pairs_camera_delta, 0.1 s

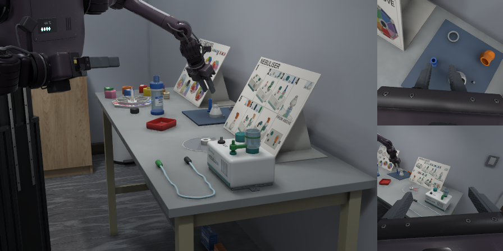R -192 -122 1030, 71 -13 69, 69 -8 -72, 110. L 83 -150 2045, 37 72 58, 71 19 -68, 33. Base. Camera 1312, -1 -96 -27

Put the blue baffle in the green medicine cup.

R: position x=+0 y=+0 z=+0 rotation rx=+0.0 ry=+0.0 rz=-0.1 | L: position x=-2 y=+3 z=+22 rotation rx=+0.4 ry=-2.2 rz=-1.2 | base forward=+0 left=+0 turn_left=+0.0
